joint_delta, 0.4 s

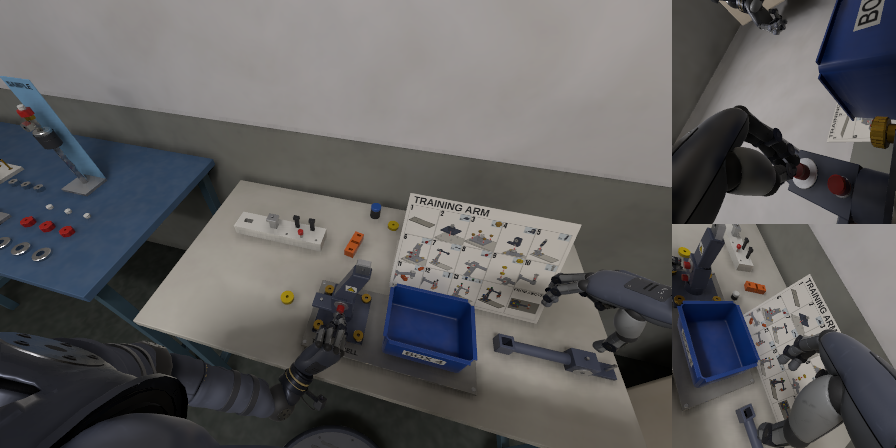R joints 79 84 -87 125 87 -47 -5, 430 -280 341, 0 0 -100, 71 71 0, 70, tips 15 4 124, 24 89 126, 7 89 125, -10 40 66, -22 39 59. L joints 12 29 -88 68 -119 -88 97, 393 116 121, 99 7 7, 0 71 -70, 0, tips 15 -44 124, 24 -51 125, 6 -51 125, -10 -40 58, -22 -41 53. Torso joints 841. Base. Head 19 48. Camera 124 26 790, 63 22 -75, 33 -94 0

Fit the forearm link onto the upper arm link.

R500498500498501500499500t500500500i500500500m500500500r500500500l500500500 L467509489524483477470500t500499499i499501500m499501500r499498500l501500500 B500500500 E500500
